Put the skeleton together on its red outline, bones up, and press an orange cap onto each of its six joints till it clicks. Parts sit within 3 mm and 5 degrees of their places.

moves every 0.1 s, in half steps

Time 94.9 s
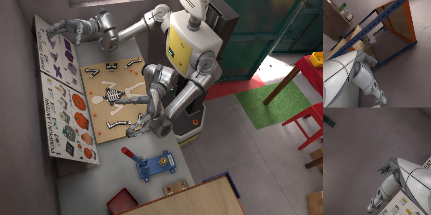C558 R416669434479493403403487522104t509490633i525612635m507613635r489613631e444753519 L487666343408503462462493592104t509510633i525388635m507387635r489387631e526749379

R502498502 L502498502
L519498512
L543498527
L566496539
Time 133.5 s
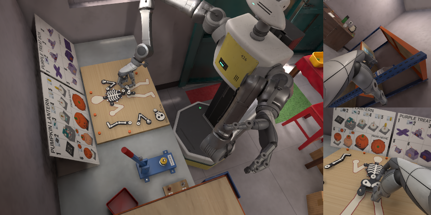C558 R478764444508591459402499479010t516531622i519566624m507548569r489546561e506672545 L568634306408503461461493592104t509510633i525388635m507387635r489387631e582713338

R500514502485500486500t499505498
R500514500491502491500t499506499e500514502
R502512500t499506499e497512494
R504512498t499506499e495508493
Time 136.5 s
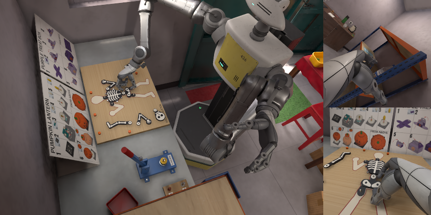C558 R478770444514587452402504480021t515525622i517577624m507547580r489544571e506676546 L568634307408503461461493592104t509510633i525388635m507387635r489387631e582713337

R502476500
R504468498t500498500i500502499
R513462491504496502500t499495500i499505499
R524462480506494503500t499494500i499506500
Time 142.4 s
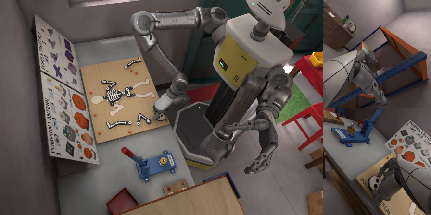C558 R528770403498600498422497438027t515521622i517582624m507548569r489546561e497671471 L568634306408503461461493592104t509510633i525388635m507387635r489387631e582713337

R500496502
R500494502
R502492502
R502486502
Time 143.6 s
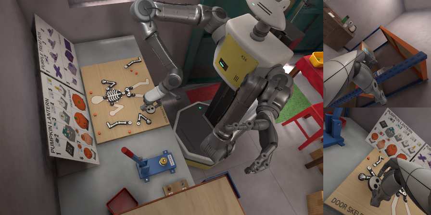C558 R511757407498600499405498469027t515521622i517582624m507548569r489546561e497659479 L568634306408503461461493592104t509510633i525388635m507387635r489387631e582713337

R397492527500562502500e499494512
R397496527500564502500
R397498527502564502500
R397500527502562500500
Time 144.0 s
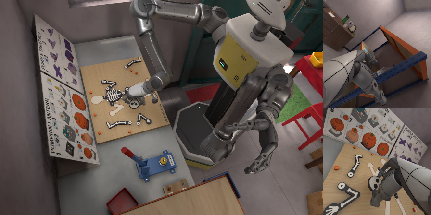C558 R488756412498600500401498516027t515521622i517581624m507548569r489546561e497658481 L568634306408503461461493592104t509510633i525388635m507387635r489387631e582713337

R397502527502562500500e499514488
R395504527500562502500e500518480
R395508527500564504500e501526474
R397512527502562502500
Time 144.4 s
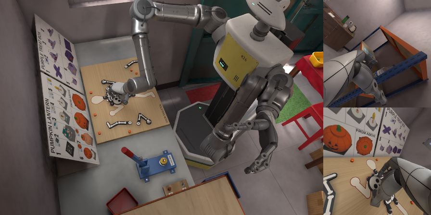C558 R466758418498600501419498558027t515521622i517581623m507548569r489546561e496661479 L568634306408503461461493592104t509510633i525388635m507387635r489387631e582713337

R397514527502562502500
R401514526502560502500
R413514523500552502500
R432512519500542502500
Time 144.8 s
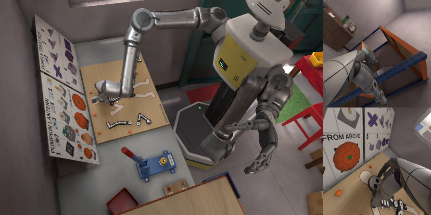C558 R445761423500600502450498587027t515521622i517581623m507548569r489546561e497672471 L568634306408503461461493592104t509510633i525388635m507387635r489387631e582713337

R450510515502530502500
R469506509502520502500
R485502504
R496500504500504504500
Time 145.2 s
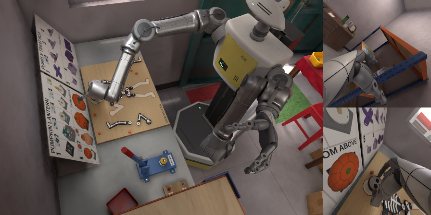C558 R437762425500600502465498594027t515521622i517581623m507548569r489546561e499679465 L568634306408503461461493592104t509510633i525388635m507387635r489387631e582713337

hold
hold
hold
hold
hold
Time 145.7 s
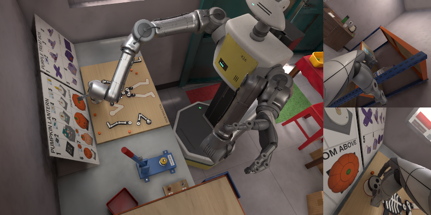C558 R437763425499600502466497594027t515521622i517581623m507548569r489546561e499679465 L568634306408503461461493592104t509510633i525388635m507387635r489387631e582713337

R504506502
R504512502
R502516502500502498500
R502516502
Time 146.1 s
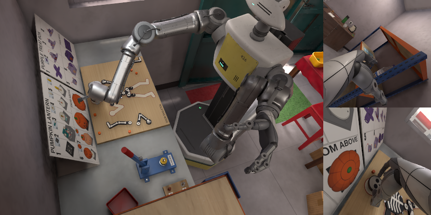C558 R437766425500600502467498594027t515521622i517581623m507548569r489546561e499681464 L568634306408503461461493592104t509510633i525388635m507387635r489387631e582713337

R502516502
R504512502
R504510502
R502512502
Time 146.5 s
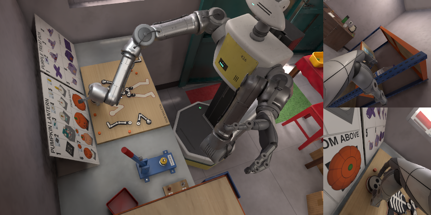C558 R437769425500600502467498594027t515521622i517581623m507548569r489546561e500684463 L568634306408503461461493592104t509510633i525388635m507387635r489387631e582713337

R502510502
R502506502
R504502502
hold
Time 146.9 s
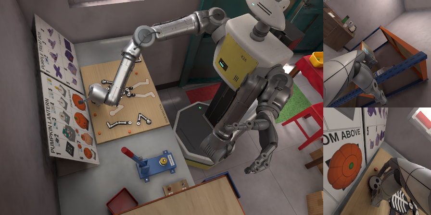C558 R437770425499600502467498594027t515521622i517581623m507548569r489546561e500685462 L568634306408503461461493592104t509510633i525388635m507387635r489387631e582713337

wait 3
Rt501505500i500495499
Rt500499500i500499500
Ri500501500
hold
Rt500498500i500502501
Rt500498501i500502502
Rt500497502i500503503
Ri500503502
R502498502i500502502
Ri500500501
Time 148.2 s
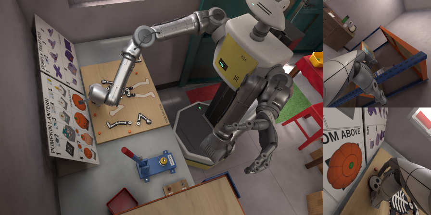C558 R437771425500600502467498594034t514517624i517587627m507548569r489546561e500686462 L568634306408503461461493592104t509510633i525388635m507387635r489387631e582713337

Ri500499499m500499502r500499502
Ri500498498m500499506r500499505
Rr500499505
Rm500500504r500499504
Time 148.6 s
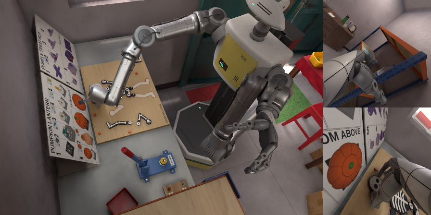C558 R437770425500600502467498594032t514517624i517585625m507547574r489545566e500686462 L568634306408503461461493592104t509510633i525388635m507387635r489387631e582713337

R502496502m500500502
R502490502e505496488
R504484502m500500501r500500501
R504474502i499500500m500500503r500499502
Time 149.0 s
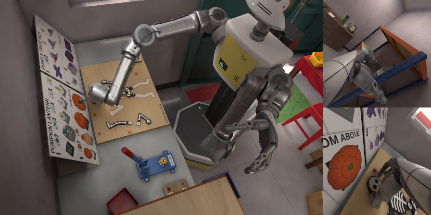C558 R437769425499600502467498594032t514517624i517585625m507547576r489544567e500683462 L568634306408503461461493592104t509510633i525388635m507387635r489387631e582713337

R504470500t500501499i499498499m500500505r500499504
R509468493500498500500t501504498i500494498
R520472482502496500500t501508499i501491499
R536474464502492500500t502510499i501491499
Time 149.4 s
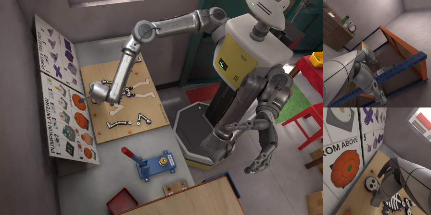C558 R438763423499600503465497594026t515521623i517579624m507547580r489543571e500679463 L568634306408503461461493592104t509510633i525388635m507387635r489387631e582713337

R552480445500490500500t500501499i500499499m500500499
R566484431500486500500t499495500i500499500m499500500
R572488423502484500500t499496500i500498500m499500500e521492450
R575496419502484500500t500503500m500500501e528496447
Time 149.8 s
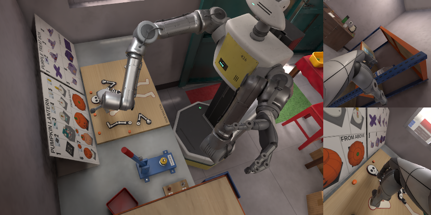C558 R453760407498600504455496589024t515521622i517575623m506547580r489543571e502675457 L568634306408503461461493592104t509510633i525388635m507387635r489387631e582713337

R575504419500484500500m501500500e528508445
R568510427500484500500t501505500e528516447
R559516438500486500500t500501500e527518451
R545516454500490500500t500504499i501495499m500500499r500500499e525520456
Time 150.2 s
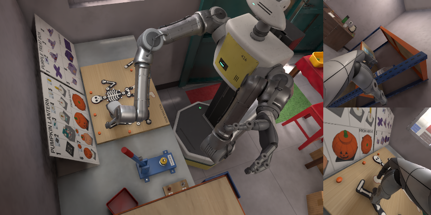C558 R465762393497600504447495584018t516526622i517573623m507547580r489543571e508676447 L568634306408503461461493592104t509510633i525388635m507387635r489387631e582713337

R531516471500494500500t500501500i500499500m499500500r500500501
R516508486t500502500i500499500r500500501
R507504495i499502501m500500501r500500501
R504500500
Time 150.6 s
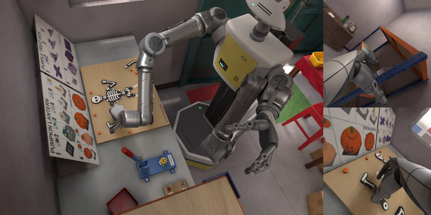C558 R469765388497600504444495583015t516528622i518572624m507547580r489543572e510678443 L568634306408503461461493592104t509510633i525388635m507387635r489387631e582713337

Ri500501500
hold
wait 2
R500504504
R500510504
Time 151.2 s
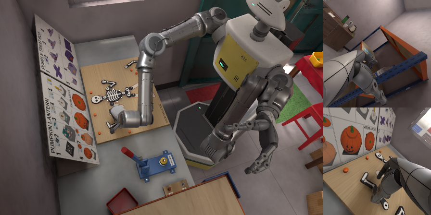C558 R469765388497600504444495583015t516528622i518573623m507547580r489543572e510679443 L569634306408503461461493592104t509510633i525388635m507387635r489387631e582713337

R502516504
R502520504498498500500
R502520502
R502518504
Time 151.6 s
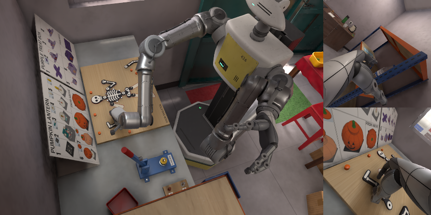C558 R469770388498600503444496583015t516528622i518573623m507547580r489543572e510682443 L568634306408503461461493592104t509510633i525388635m507387635r489387631e582713337

R502516504
R500512504
hold
R500502502
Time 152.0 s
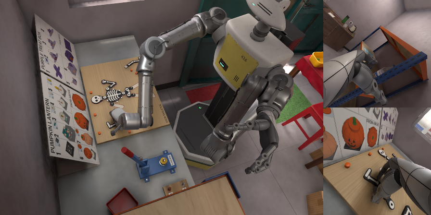C558 R470772389497600503444496583015t516528621i518573623m507547580r489543572e510684442 L569634306408503461461493592104t509510633i525388635m507387635r489387631e582713337

Rt500501501i500499500
Rt500504501i500496501
hold
Rt501504500i501495500
Rt501505500i501494500
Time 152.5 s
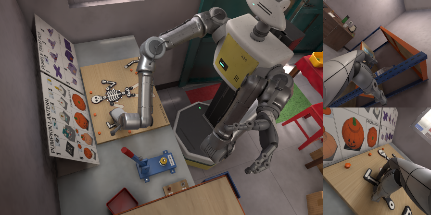C558 R469772389497600503444496583011t517531622i518571624m507547580r489543572e511684442 L569634306408503461461493592104t509510633i525388635m507387635r489387631e582713337

Rt501505500
Rt501504500i501494500
Rt501505500
Rt501505500i501494499
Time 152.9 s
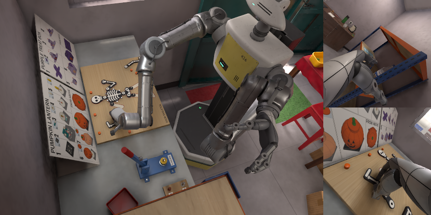C558 R469771389497600504444495583004t517537622i518568624m507547580r489543572e511684442 L569634306408503461461493592104t509510633i525388635m507387635r489387631e582713337

Rt500501500i500498499
Rt500502499i501495498m500500498r500500498
Rt500505497i501491496m500500496r500500497
Rt500506497i501490496r500500497
Rt500506498m500500497r500500497
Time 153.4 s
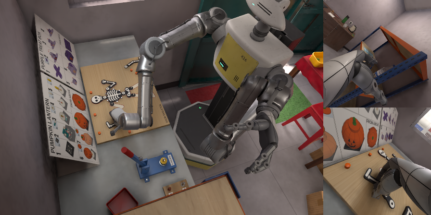C558 R469772389497600504444495583003t518538622i518567623m507547578r489543569e511684442 L568634306408503461461493592104t509510633i525388635m507387635r489387631e582713337

Rt500506499i501492498m500500497r500500497
Rt500506499m500500497r500500497
Rt500506498m500500497r500500497
Rt500506498m500500497r500501497
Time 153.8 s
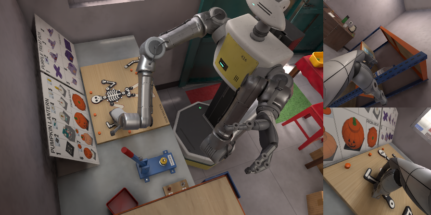C558 R469772389497600503444496583003t518538622i518566623m507547574r490543566e511684442 L569634306408503461461493592104t509510633i525388635m507387635r489387631e582713337

R504496502
R504488502t500506498m500500497r500501497
R502476502
R502468504t500507498m500501497r500501498
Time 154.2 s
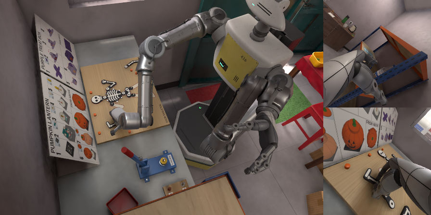C558 R469771389497600503444496583003t518538622i518566624m507547570r489544562e510682443 L568634306408503461461493592104t509510633i525388635m507387635r489387631e582713337

R505462507500494500500e495470508
R509458511500484500500t500507498m500501498r499502499
R512460519500470500500t500507498
R519470530500456498500t500507498
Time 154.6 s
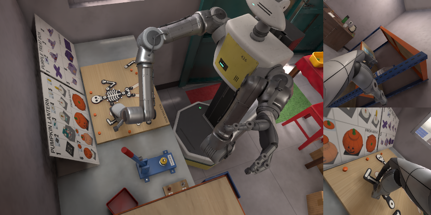C558 R471762390496600503434495575003t518538622i518566624m507548568r489546561e507673448 L569634306408503461461492592104t509510633i525388635m507387635r489387631e582713337

R524476537500442498500t500507497
R528482539500436500500t500507497e472450573
R530490541500434500500t500507497e476458574
R530494541500432498500t500507498e478470578
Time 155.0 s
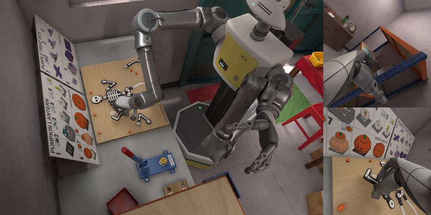C558 R476758398495600502408495538003t518537622i518566624m507548567r488547560e501662464 L568634306408503461461493592104t509510633i525388635m507387635r489387631e582713337

R530498541500432498500t500507498e479478582
R530498541498432498500t500507498e481486588
R530500541498432498500t500507498e485490589
R530500541500432500500t500507497e489494589
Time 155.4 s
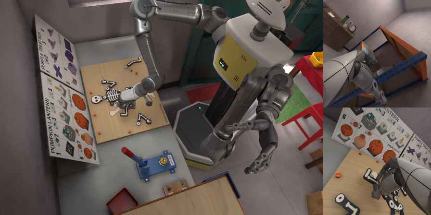C558 R482758406496600500401496489003t518537622i518566624m507548567r488547560e497658482 L568634306408503461461493592104t509510633i525388635m507387635r489387631e582713337

R528500541500432500500t500507497e492498592
R528500541498432498500t500507497e496502598
R528502541498432498500t500507498e500504597
R526504541498432500500t500507498e505504589
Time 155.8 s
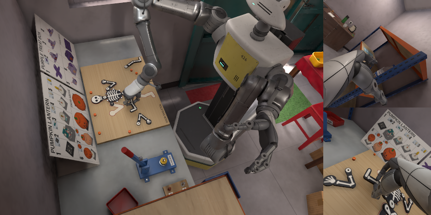C558 R489758415496600498419495442003t518537622i518566624m507548567r488547560e496657502 L568634306408503461461493592104t509510633i525388635m507387635r489387631e582713337

R526506541500432500500t500507498
R526508539500432498500t500507497
R526508539500430498500t500507497
R524510541498432498500t500507497
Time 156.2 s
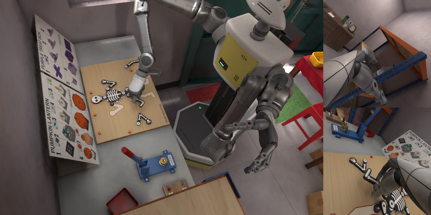C558 R495759423498600496457496410003t518537622i518566624m507548567r488547560e498657518 L568634306408503461461493592104t509510633i525388635m507387635r489387631e582713338

R524510541498432498500t500507498
R524510539500432498500t500507498
R524510537500432500500t500507498
R524510537500434500500t500507498
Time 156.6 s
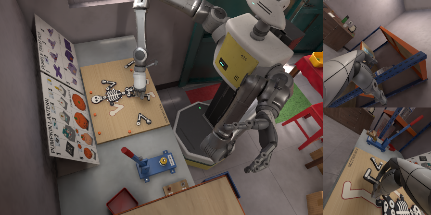C558 R501762431500600495507495400003t518537622i518566624m507548567r488547560e500658526 L568634307408503461461493592104t509510633i525388635m507387635r489387631e582713338

R522510535500440498500t500507497
R519508530502448498500t500507497
R512508521502460498500t500507497e495506489
R507504513500472500500t500507498
